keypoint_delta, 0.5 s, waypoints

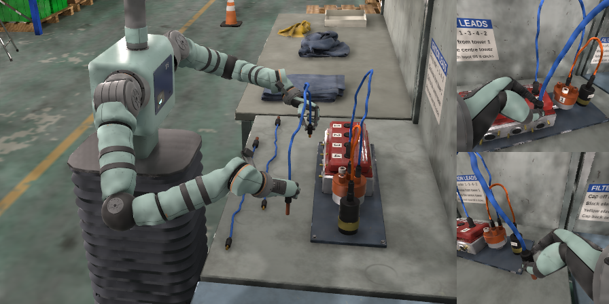R 129 735 1217, 19 70 68, 97 -1 -26, 5, tips 13 26 103, 13 50 105, 6 38 53. L 237 723 1607, -2 69 -72, -100 1 4, 4, tips 14 -27 104, 14 -49 105, 6 -38 53. Base. Camera 1729, -2 45 89, 100 4 0

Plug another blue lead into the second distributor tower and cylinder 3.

R506509489517486510507486510t502513496i502487495m500500500 L571514432523472474513472478t502486496i502515494m500500500 B500500500
